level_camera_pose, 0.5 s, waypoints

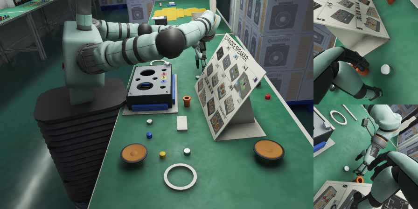R 172 431 1049, -1 100 1, 6 -1 100, 35, tips 12 7 93, 13 72 94, 5 37 62. L 188 561 1184, 0 100 0, -38 0 92, 49, tips 13 -8 105, 18 -70 105, 3 -70 105. Base. Camera 612, -5 54 84, 100 9 0
R543608512499600501506499600035t500500500i500500500m500500500 L547640546500600500462500592049t500500500i500500500m500500500 B500500500

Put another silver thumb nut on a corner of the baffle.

R543608512499600501506500600035 L542649541500600500463500593035t500493500i500509500m500508500
